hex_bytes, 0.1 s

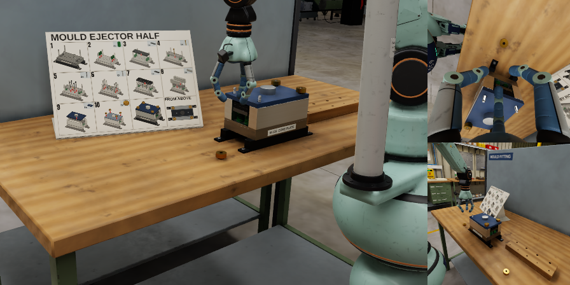R 67 324 1200, 1 100 0, -58 1 81, 42, tips 0 -29 146, 26 15 146, -25 14 146. Base. Camera 1380, 1 35 94, 100 -4 0

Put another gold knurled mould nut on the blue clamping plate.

88F8188F37FB80D5A5B39800800800800800800800800800800800800
